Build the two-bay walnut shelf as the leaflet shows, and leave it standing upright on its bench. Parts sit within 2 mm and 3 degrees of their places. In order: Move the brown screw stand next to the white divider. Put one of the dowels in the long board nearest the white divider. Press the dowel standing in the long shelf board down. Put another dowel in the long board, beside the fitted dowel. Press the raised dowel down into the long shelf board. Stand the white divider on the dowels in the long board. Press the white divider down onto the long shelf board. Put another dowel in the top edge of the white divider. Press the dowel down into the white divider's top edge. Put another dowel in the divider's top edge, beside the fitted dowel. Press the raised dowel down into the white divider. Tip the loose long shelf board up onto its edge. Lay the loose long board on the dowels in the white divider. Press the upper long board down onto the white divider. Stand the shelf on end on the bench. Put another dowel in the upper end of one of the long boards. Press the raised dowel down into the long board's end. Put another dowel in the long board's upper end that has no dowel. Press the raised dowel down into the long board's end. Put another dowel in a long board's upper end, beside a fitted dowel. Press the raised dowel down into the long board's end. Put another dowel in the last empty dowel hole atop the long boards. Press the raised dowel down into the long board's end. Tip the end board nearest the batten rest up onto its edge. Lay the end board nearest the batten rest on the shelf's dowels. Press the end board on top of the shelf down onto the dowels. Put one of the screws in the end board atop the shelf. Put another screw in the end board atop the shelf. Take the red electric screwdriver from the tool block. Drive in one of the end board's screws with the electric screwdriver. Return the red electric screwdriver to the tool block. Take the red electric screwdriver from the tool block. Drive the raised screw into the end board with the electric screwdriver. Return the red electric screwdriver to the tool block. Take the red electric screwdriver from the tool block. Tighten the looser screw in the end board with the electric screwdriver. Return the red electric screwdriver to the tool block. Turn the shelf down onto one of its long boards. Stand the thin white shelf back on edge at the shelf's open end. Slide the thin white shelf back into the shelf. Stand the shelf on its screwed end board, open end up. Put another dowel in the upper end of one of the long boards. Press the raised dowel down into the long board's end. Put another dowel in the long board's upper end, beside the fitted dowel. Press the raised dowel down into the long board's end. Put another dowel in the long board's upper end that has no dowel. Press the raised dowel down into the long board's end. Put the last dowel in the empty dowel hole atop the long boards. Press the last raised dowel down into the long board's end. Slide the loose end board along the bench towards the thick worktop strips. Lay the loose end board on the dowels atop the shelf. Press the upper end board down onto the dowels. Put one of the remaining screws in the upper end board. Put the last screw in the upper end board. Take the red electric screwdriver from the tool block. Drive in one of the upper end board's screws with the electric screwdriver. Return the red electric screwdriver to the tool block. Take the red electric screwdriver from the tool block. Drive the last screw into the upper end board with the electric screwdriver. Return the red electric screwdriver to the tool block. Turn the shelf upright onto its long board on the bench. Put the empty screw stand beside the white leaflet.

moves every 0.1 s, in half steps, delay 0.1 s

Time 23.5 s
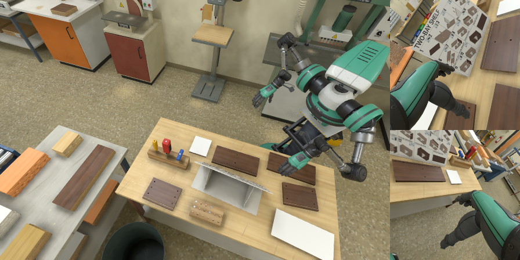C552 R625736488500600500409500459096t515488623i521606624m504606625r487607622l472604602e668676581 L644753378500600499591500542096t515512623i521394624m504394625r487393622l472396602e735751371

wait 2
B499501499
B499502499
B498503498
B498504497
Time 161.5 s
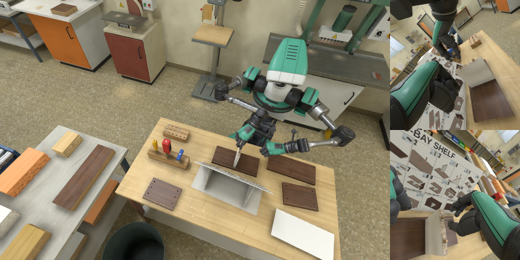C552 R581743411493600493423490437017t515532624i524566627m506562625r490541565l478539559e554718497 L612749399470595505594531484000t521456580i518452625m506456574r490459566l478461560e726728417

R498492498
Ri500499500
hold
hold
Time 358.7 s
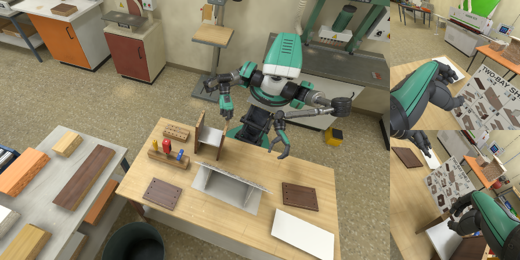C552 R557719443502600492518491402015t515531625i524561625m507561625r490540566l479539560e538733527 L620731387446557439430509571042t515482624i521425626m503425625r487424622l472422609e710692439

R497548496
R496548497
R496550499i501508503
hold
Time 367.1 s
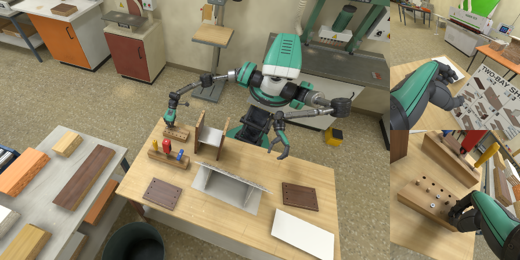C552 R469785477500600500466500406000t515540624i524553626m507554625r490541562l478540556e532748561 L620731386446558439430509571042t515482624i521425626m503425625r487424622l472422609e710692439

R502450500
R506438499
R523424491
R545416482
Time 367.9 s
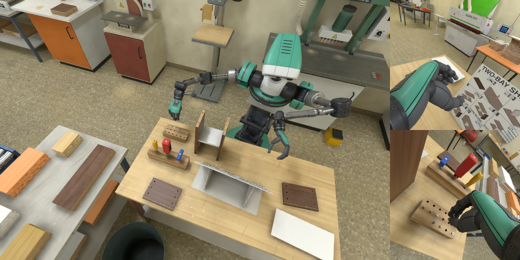C552 R484754471500600500466500406000t515540624i524553626m507554625r490541562l478540556e531741559 L620731386446558439430509571042t515482624i521425626m503425625r487424622l472422609e710692439

R564418472
R564418472
R564416470e501470462
R564416472e501462460
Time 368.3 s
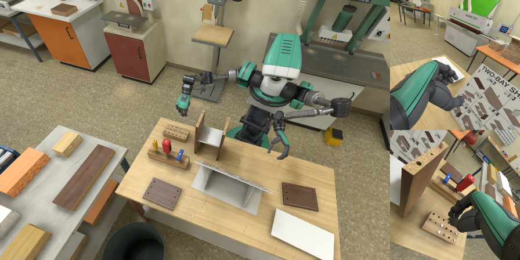C552 R498737465500600500466500406000t515540624i524553626m507554625r490541562l478540556e531736552 L620731386446558439430509571042t515482624i521425626m503425625r487424622l472422609e710692439

R564416474
R564418472
R562418472
R562420472
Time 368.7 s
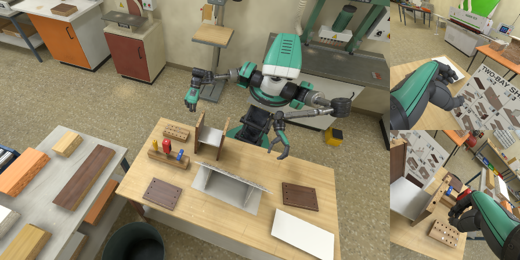C552 R511719459500600500466500406000t515540624i524553626m507554625r490541562l478540556e532728542 L620731386446558439430509571042t515482624i521425626m503425625r487424622l472422609e710692439

R562430474
R555448477
R534490486
R513526496
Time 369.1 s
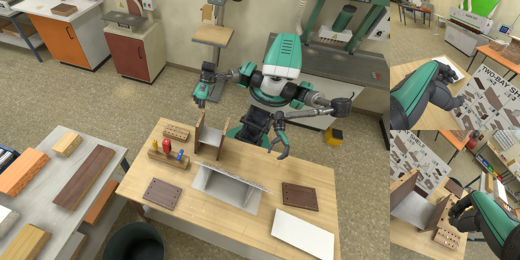C552 R522709454500600500466500406000t515540624i524553626m507554625r490541562l478540556e535722534 L620731386446558439430509571042t515482624i521425626m503425625r487424622l472422609e710692439

R500528500
R498510502
R500500500500498500500
hold
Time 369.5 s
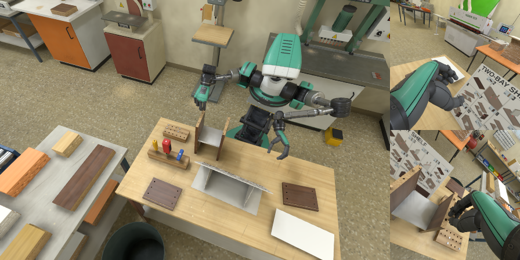C552 R522713454500600500466500406000t515540624i524553626m507554625r490541562l478540556e534725536 L619731386446558439430509571042t515482624i521425626m503425625r487424622l472422609e710692439

hold
R502504502495500493500
R501508504490500487500
R499510506488502482500
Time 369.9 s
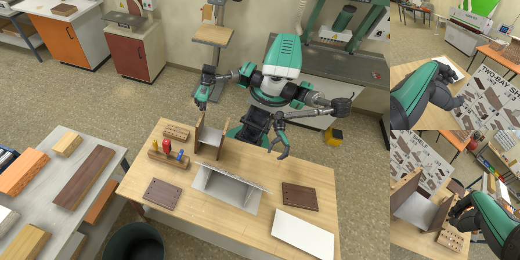C552 R523714454505600496466498406000t515540624i524553626m507554625r490541562l478540556e534726537 L620731386446558439430509571042t515482624i521425626m503425625r487424622l472422609e710692439

R499510506488500484500
R500510502493500491500
R496510499499500496500
R498510498
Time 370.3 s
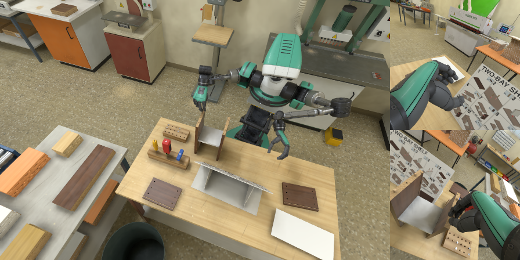C552 R522716454512599491466496406000t515540624i524553626m507554625r490541562l478540556e533730539 L620731386446558439430509571042t515482624i521425626m503425625r487424622l472422609e710692439

R500510500
hold
hold
R500502500500500500500
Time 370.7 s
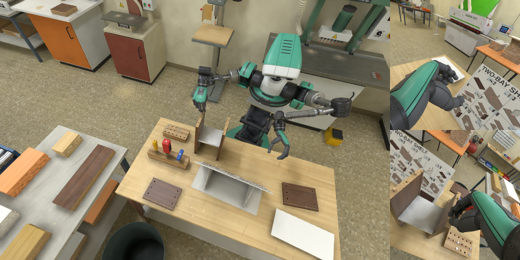C552 R522717454513599491466496406000t515540624i524553626m507554624r490541562l478540556e533730540 L620731386446558439430509571042t515482624i521425626m503425625r487424622l472422609e710692439

hold
Rr500500499
R500502500t500500499i500501499m500501500r499500500
Rt500496500i500505500m500505501r500500502l500500502
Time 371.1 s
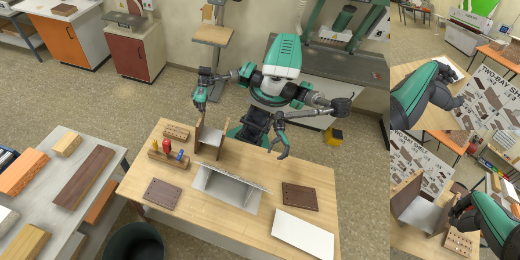C552 R522717454513599491466496406000t515539624i524553626m507554624r490541562l478540556e533730540 L620731386446558439430509571042t515482624i521425626m503425625r487424622l472422609e710692439

Rt500493500i501508500m500507501r500499503l501499503
Rt500493501i500508500m500507501r500499503
Rt500495500i500505500m500504500r500500502l500500501
Rt500498500i499502500r500500501l500500501
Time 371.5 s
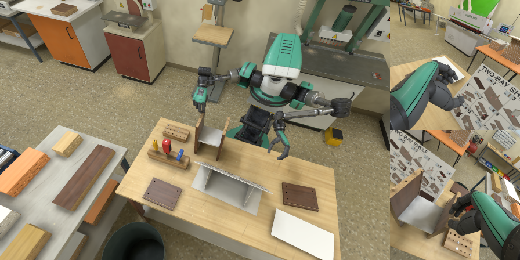C552 R522718454513599491466496406015t515532624i524562625m507562625r490540565l479539559e533731540 L620731386446558439430509571042t515482624i521425626m503425625r487424622l472422609e710692439

hold
hold
hold
R500496500
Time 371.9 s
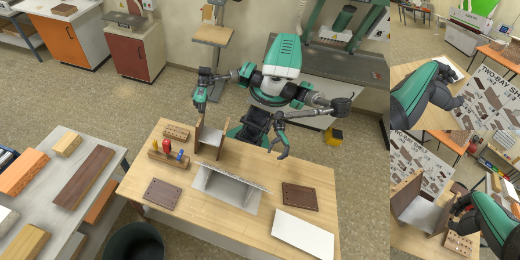C552 R522718454513599491466496406016t515532624i523562625m507562625r490540566l479539560e533731540 L620731386446558439430509571042t515482624i521425626m503425625r487424622l472422609e710692439

R500482502
R499470506
R496480514
R491498521
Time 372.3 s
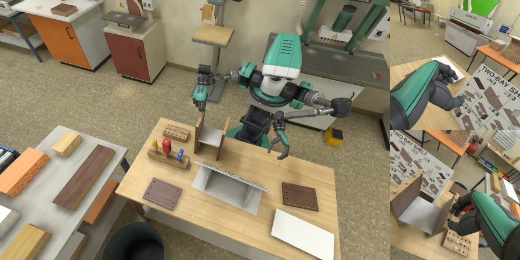C552 R522713455513599491466496406016t515532624i523562625m507562625r490540566l479539560e533728539 L620731386446558439430509571042t515482624i521425626m503425625r487424622l472422609e710692439

R492514517
R495522507
R500526500
R500526498e498514518
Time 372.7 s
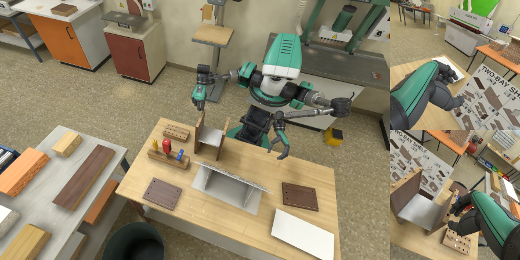C552 R521718457513599491466496406016t515532624i523562625m507562625r490540566l479539560e532731543 L619731386446558439430509571042t515482624i521425626m503425625r487424622l472422609e710692439

R500524500e498512518
R500522500e498510514
R500518500
R500514500
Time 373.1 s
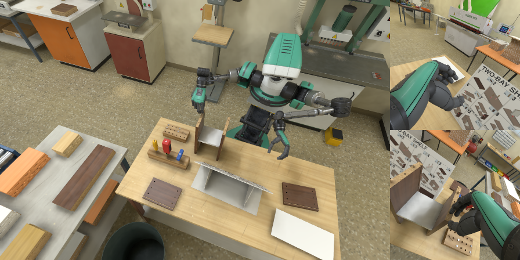C552 R521721457512599490466495406016t515532624i523562625m507562625r490540566l479539560e532733545 L620731386446558439430509571042t515482624i521425626m503425625r487424622l472422609e710692439

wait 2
Ri501500500
hold
R500514498i501500501
R500522498
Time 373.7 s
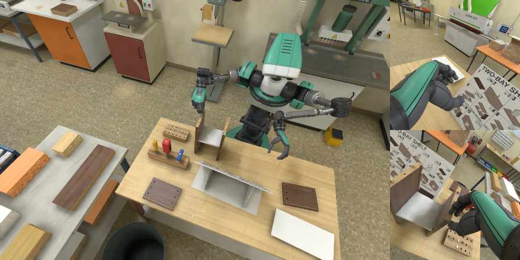C552 R520722457512599489466494406016t515532624i524562625m507562625r490540566l479539560e531733546 L620731386446558439430509571042t515482624i521425626m503425625r487424622l472422609e709692439

R499528496i500500501
R501534496
R503538496
R502542498t500501500
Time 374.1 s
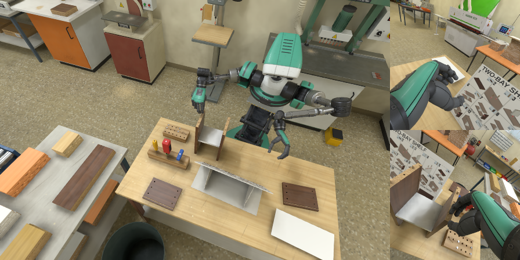C552 R521722457512598487465492407016t515531624i524561625m507562625r490540566l479539560e531734546 L620731387446557439430509571042t515482624i521425626m503425625r487424622l472422609e709692439

R502544498i500501501
R500546498i500501501
R499548496
hold
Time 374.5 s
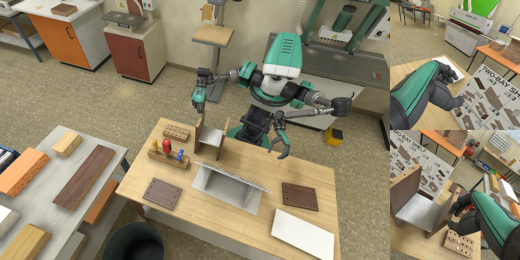C552 R521722458512598486465491407016t515532624i524562625m507562625r490540566l479539560e531735547 L620731387446557439430509571042t515482624i521425626m503425625r487424622l472422609e709692439

R499550494
Rt500501500
hold
Ri499500502
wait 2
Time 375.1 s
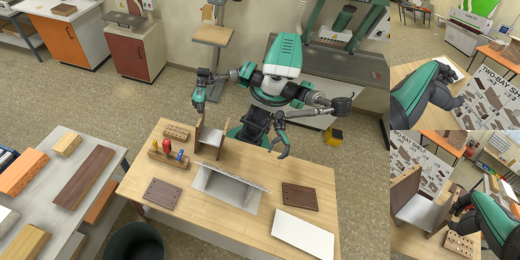C552 R521722458512598485465490407015t515532625i524561626m507562625r490540566l479539560e531735547 L620731387446557439430509571042t515482624i521425626m503425625r487424622l472422609e709692439

Ri500501501
R497552494
R499552492
R501552492
R501552494
R501554496
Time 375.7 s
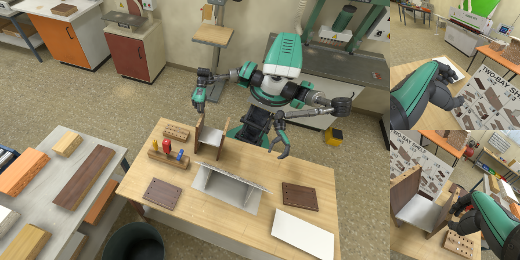C552 R521722457512598485465490407015t515532625i524561626m507562625r490540566l479539560e531735547 L620731387446557439430509571042t515482624i521425626m503425625r487424622l472422609e709692439

hold
R499554496
R497554494
hold
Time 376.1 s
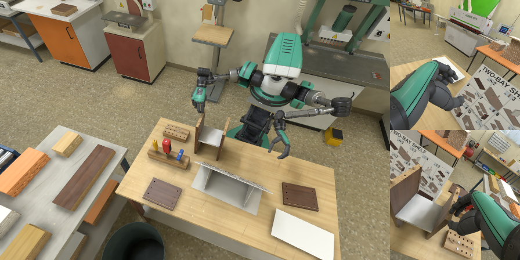C552 R521722458512598485465490407015t515532625i524562626m507562625r490540566l479539560e531735548 L620731387446557439430509571042t515482624i521425626m503425625r487424622l472422609e709692439

R499554492
Rt501500499i500501500
hold
hold
R499534494t500501500
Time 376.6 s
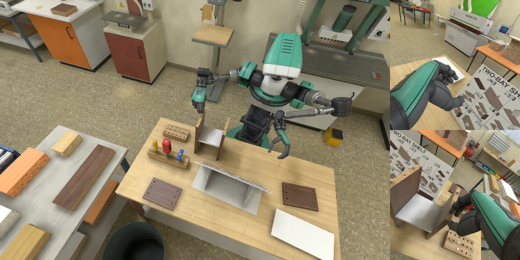C552 R521722458512598485465490407016t515531624i524562624m507562625r490540566l479539560e531735548 L620731387446557439430509571042t515482624i521425626m503425625r487424622l472422609e710692439

R499516494t500503500i500500501m500498500r500500498l500500498
R499494496r500500497
R500470498l500500497
R502446500t500503499i500499500r500501498l500501498
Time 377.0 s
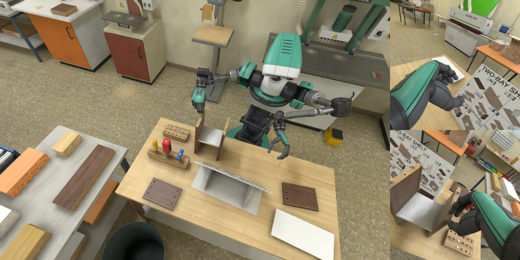C552 R520721457513599490466495406013t515533624i524562625m507561625r490540564l479539558e532732544 L619731386446558439430509571042t515482624i521425626m503425625r487424622l472422609e710692439

R504436503t500498500i500499500m500501500r500500502l500500502
R503444504i500500501l500500502
R500458502i500501500l501499502
R498478500r500500502l501500501
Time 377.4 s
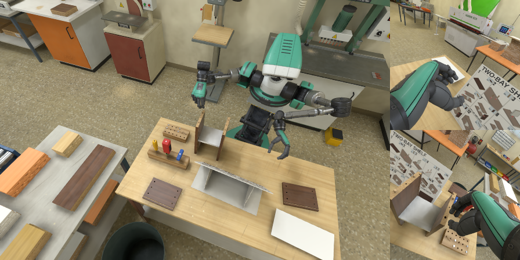C552 R521708458513599491466496406014t515532624i524562626m507561625r490540565l478539559e533725538 L620731386446557439430509571042t515482624i521425626m503425625r487424622l472422609e710691439

hold
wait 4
R500502500
hold
R500502500
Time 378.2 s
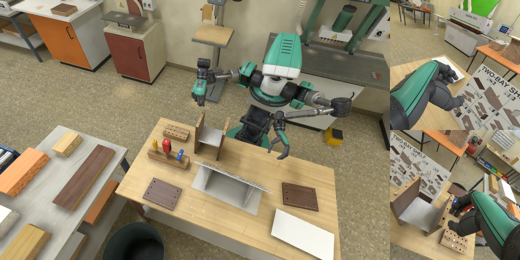C552 R521707458513599491466496406015t515532624i524562625m507561625r490540566l479539560e533724538 L620731386446558439430509571042t515482624i521425626m503425625r487424622l472422609e710692439

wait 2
R481500508500510502500
R459500517502520502500
R442500525504528503500
R432500529506534503500
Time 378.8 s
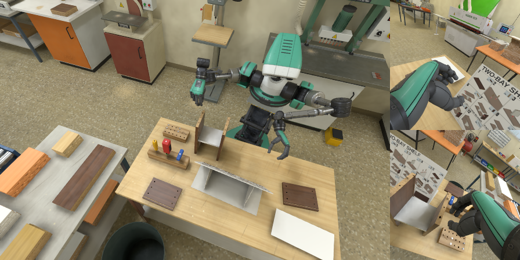C552 R515707460511599491457496410015t515532624i524562625m507561625r490540566l479539560e533723540 L620731386446558439430509571042t515482624i521425626m503425625r487424622l472422609e710692439

R425502530506538503500
R425502530506538503500
R425504532506538503500
R427514531505536505500e496488516
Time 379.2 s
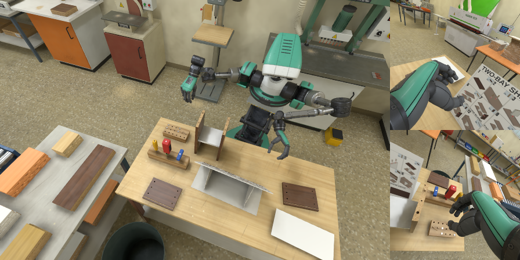C552 R499707466507599492435499424015t515532624i524562625m507561625r490540566l479539560e533721542 L620731386446558439430509571042t515482624i521425626m503425625r487424622l472422609e710692439

R434544528505534505500
R445576523506534503500
R460596515506530503500
R474606511504524503500
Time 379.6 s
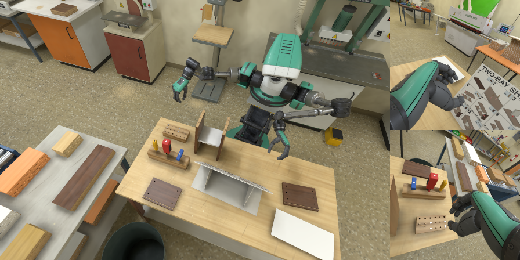C552 R486718472504600495418500443015t515532624i524562625m507561625r490540566l479539560e531726548 L620731386446558439430509571042t515482624i521425626m503425625r487424622l472422609e710692439

R485612506504522503500
R489612507504522503500
R491612505504520503500
R489612505504520503500e502530531
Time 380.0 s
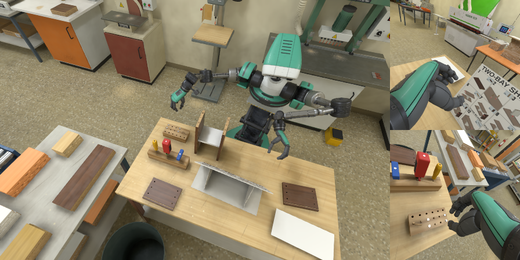C552 R482742474501600498409500458015t515532624i524562625m507561625r490540566l479539560e530736556 L620731386446558439430509571042t515482624i521425626m503425625r487424622l472422609e710692439

R490612503502520500500
R489608505502520500500
R494596503502514500500
R496580501502510500500
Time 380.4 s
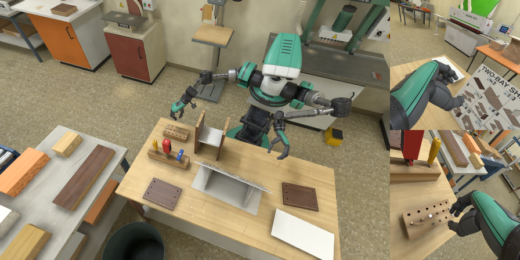C552 R480766474500600500404500471015t515532624i524562625m507561625r490540566l479539560e531742560 L620731386446558439430509571042t515482624i521425626m503425625r487424622l472422609e710692439

R498566502
R500554502
R500530502
R502510500
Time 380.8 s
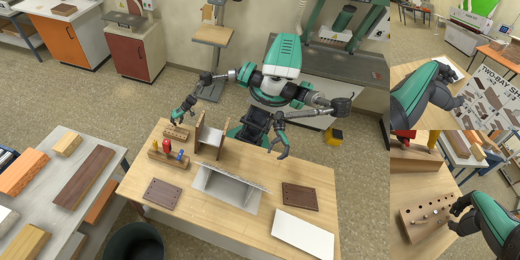C552 R480779475500600500404500474015t515532624i524562625m507561625r490540566l479539560e532745561 L620731386446558439430509571042t515482624i521425626m503425625r487424622l472422609e710692439

R502500500
hold
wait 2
R500498500
R500496500
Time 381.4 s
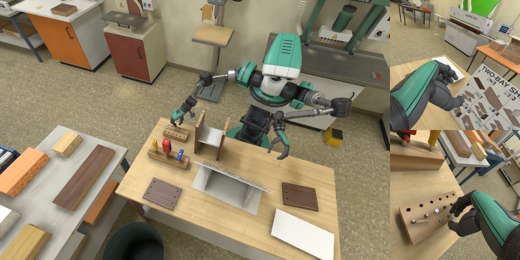C552 R480779475500600500404500474015t515532624i524562625m507561625r490540566l479539560e532745561 L620731386446558439430509571042t515482624i521425626m503425625r487424622l472422609e710692439

hold
hold
hold
R492512501
R484522500
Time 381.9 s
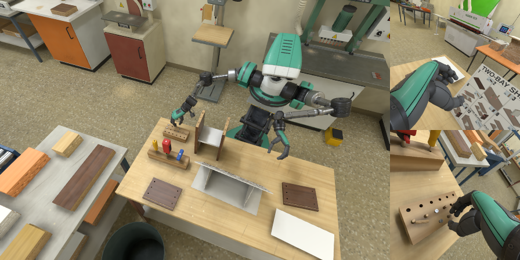C552 R480779475500600500404500474015t515532624i524562625m507561625r490540566l479539560e532746561 L620731386446558439430509571042t515482624i521425626m503425625r487424622l472422609e710692439

R484526500
R488524498
R496522499
R500518500
